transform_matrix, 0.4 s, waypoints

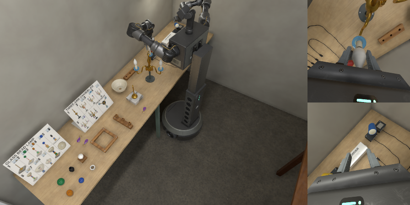R 539 -481 328, 57 -29 -77, -47 -88 -1, 46. L 461 78 310, -3 2 -100, 70 71 -1, 45. Base. Camera -785 1344 1752, 41 -43 -80, -75 -66 -4
right matrix: 0.675 -0.472 0.567 0.539 -0.371 -0.882 -0.291 -0.481 0.637 -0.014 -0.771 0.328; gripper: 0.046
left matrix: -0.713 0.701 -0.029 0.461 0.701 0.713 0.018 0.078 0.033 -0.008 -0.999 0.310; gripper: 0.045
base: 0.000 0.000 0.000

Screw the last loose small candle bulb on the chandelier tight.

right matrix: 0.675 -0.472 0.567 0.539 -0.371 -0.882 -0.291 -0.481 0.637 -0.014 -0.770 0.328
left matrix: -0.894 0.446 -0.034 0.462 0.446 0.895 0.015 0.079 0.037 -0.002 -0.999 0.310
